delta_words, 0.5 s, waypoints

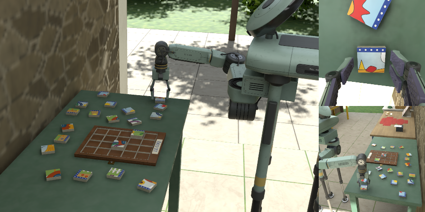R 23 800 1920, 0 100 0, -100 0 2, 63. Base. Camera 1676, 1 41 91, 100 -2 0

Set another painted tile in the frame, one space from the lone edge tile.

R down 9 tipaway 0 close 20
